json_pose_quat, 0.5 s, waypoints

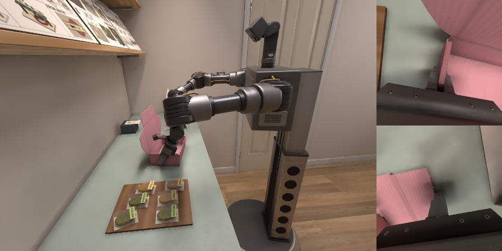R 585 -186 14, 0 -1 -100, 4 -100 1, 0. L 584 207 27, 47 2 -88, 6 -100 0, 9. Base. Camera 277 968 552, 18 -91 -37, -98 -17 -5
{"right": {"position": [0.585, -0.186, 0.014], "rotation": [0.005, 1.000, 0.022, -0.001], "gripper": 0.000}, "left": {"position": [0.584, 0.207, 0.027], "rotation": [0.006, -0.970, -0.028, -0.243], "gripper": 0.009}, "base": [0.000, 0.000, 0.000]}

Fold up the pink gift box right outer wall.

{"right": {"position": [0.585, -0.172, 0.049], "rotation": [-0.030, 0.999, 0.025, -0.004]}, "left": {"position": [0.585, 0.208, 0.022], "rotation": [0.007, -0.966, -0.025, -0.258], "gripper": 0.000}}
